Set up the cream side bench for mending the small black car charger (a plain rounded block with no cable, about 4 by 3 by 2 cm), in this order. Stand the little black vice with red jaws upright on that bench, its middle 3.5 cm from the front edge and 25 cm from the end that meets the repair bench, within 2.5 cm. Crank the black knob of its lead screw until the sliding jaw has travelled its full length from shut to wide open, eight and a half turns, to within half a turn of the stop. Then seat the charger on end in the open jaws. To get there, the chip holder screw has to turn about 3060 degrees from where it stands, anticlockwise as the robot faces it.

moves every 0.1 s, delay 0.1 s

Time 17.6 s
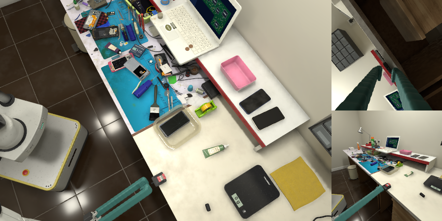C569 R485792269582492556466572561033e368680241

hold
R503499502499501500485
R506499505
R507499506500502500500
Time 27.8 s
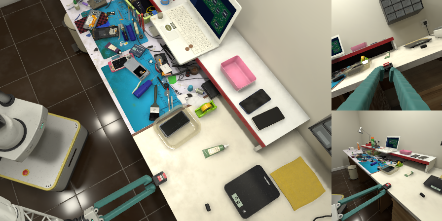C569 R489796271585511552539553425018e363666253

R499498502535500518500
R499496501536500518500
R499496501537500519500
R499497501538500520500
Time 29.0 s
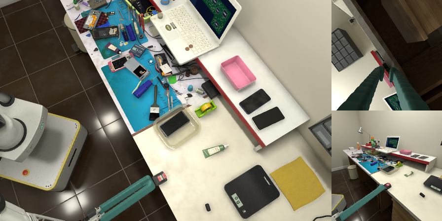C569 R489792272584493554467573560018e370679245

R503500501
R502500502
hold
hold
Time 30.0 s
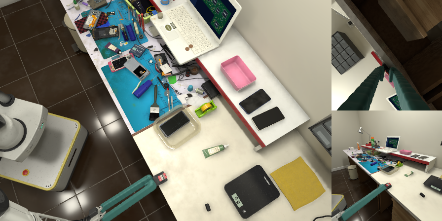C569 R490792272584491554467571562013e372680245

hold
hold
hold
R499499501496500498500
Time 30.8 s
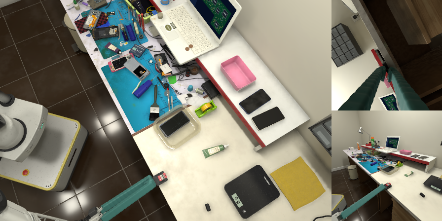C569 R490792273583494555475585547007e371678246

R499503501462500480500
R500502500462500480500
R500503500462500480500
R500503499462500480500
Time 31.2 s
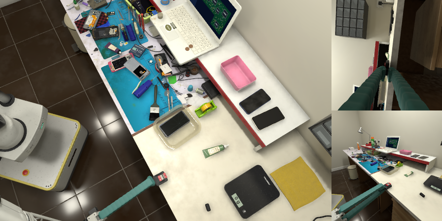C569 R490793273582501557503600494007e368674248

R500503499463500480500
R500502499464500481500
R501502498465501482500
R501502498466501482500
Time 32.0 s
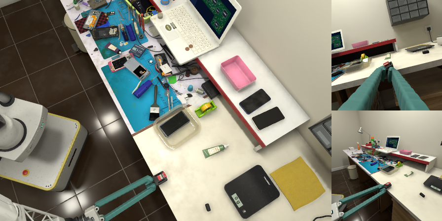C569 R490795272586511550545529415007e363665255

R501500498467500482500
R501498498467500482500
R501498497467500482500
R501499497467500482500
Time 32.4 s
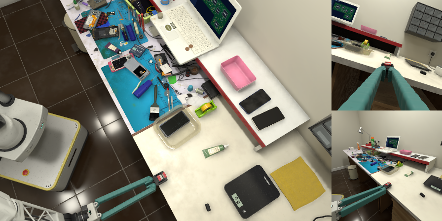C569 R491795270589511544545473415007e363664257

R501498497468501482500
R501498498468500482500
R501498499467500482500
R501497499467500482500
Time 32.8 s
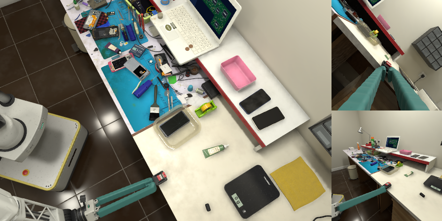C569 R491795269592508539532426441007e364664257

R500496499467500482500
R500497499467500482500
R500497499467500481500
R500497500466500481500
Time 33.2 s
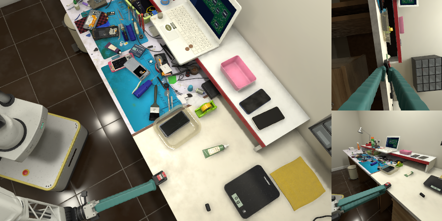C569 R492793269593503536508401486007e366667256

R499497501466499481500
R499497501466499481500
R499498501466500481500
R499497501466500481500
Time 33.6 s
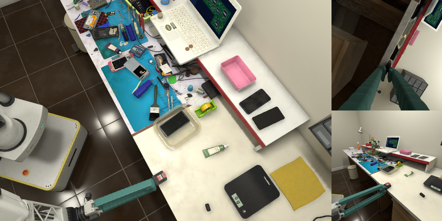C569 R491792269593496537481409536007e370672252

R499497502465500481500
R499498502464499481500
R499498502464500480500
R498499502465500481500
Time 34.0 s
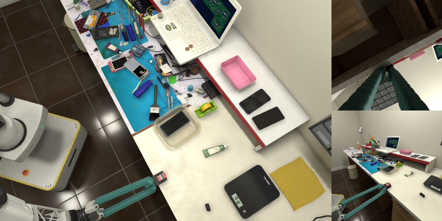C569 R491791270591490541460448575007e372677248

R498500503470500483500
R498500503477500487500
R500501501488500493500
hold
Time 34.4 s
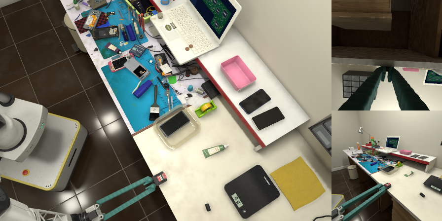C569 R490791271588488546453496588007e373680246

R500501500
hold
hold
R500500501499500501511
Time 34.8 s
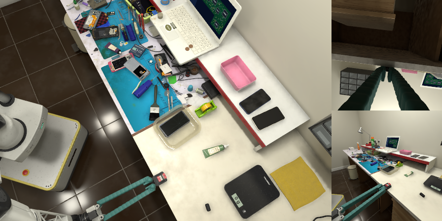C569 R490791270588487547453500588007e373681245

hold
R500500500500500500500
hold
R500500500
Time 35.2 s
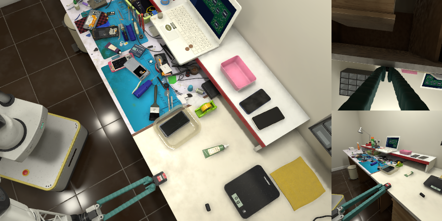C569 R490791271588488547453500588007e373680246

hold
hold
hold
hold
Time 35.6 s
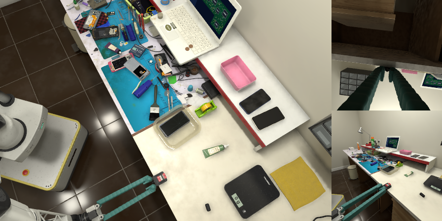C569 R490791271588488547453500588018e373680246

R499500499507500504500
R498500497518500509500
R499500497527500514500
R501501497533500518500
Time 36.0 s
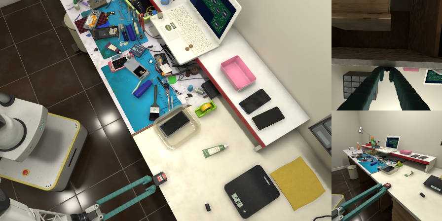C569 R490791270588488545453486587018e372680246

R501501498535500519500
R501502497536500519500
R501502498536500519500
R501502498535500519500
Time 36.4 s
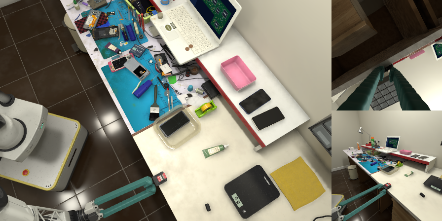C569 R490792269591491540464434566018e372677248

R501502499534500519500
R500503499534500519500
R500503499533500519500
R500503499533500519500
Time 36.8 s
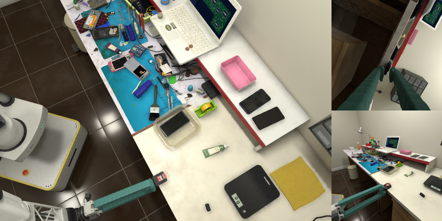C569 R491793268593496537488403521018e369673251

R500502500534500519500
R499503501534500519500
R499503501533500519500
R499502501532500518500
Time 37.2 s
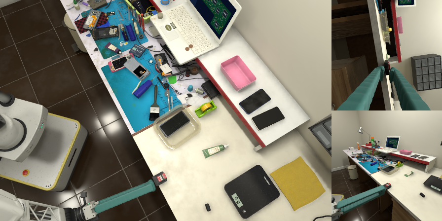C569 R490795268593503537515406471018e366668254

R499502502532500518500
R499502502533500518500
R499501502533500518500
R499501502532500518500
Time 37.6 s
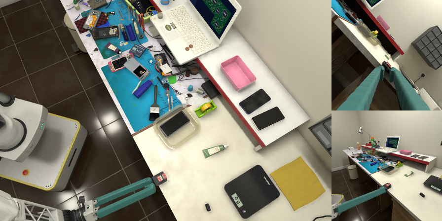C569 R490796269591508540536438431018e364665256

R499501503532500518500
R499501503533499518500
R499500503533499518500
R498499503533500518500
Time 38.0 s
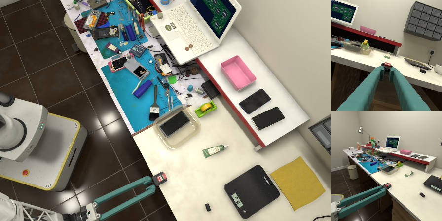C569 R490796270588511545546489412018e363664255

R498498503533500518500
R499499503533500518500
R499499502533500518500
R499498502534500517500
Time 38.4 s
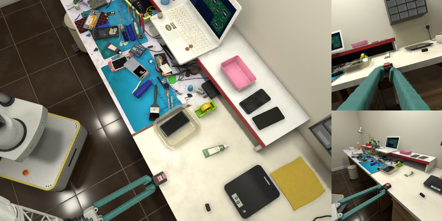C569 R489796271585511551542544421018e363666253

R499498502535500518500
R499498502536500519500
R498496501536500519500
R499497501537500519500
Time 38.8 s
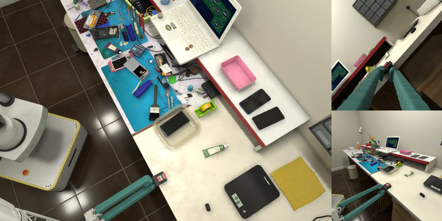C569 R488795272583507555522587456018e365670250

R500497501538500519500
R501497500538500519500
R500496499538500519500
R500496500539500520500
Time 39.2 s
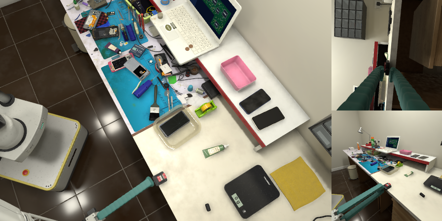C569 R488793272582499557494599510018e368675247

R501497500535500518500
R502497500529500515500
R503499500519500509500
R503499501509500503500
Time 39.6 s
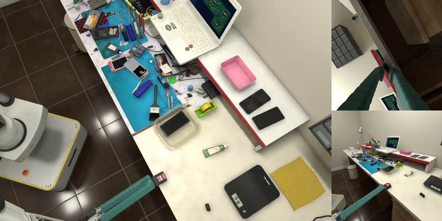C569 R489792272583493555469576557018e370678245

R503500501
R503500501500500500500
R502500501
hold
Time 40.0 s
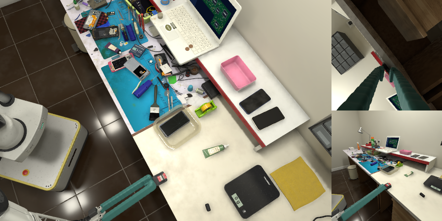C569 R490792272584492554467571562018e372680245

hold
R500500501500500500482
hold
hold
hold
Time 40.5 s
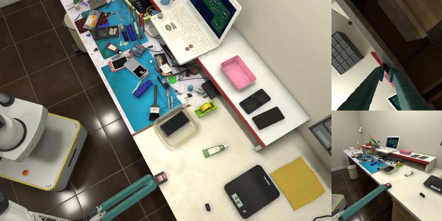C569 R490792273584492554467571562015e372679245

hold
R500500500
hold
hold
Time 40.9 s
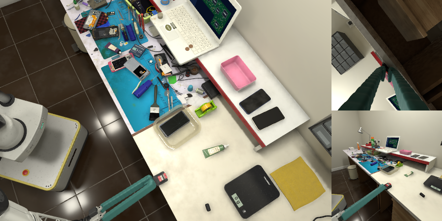C569 R490792273584492554467571562007e372679245

R500500500497500499500
R500500501488500494500
R499500501479500489500
R499500501470500484500
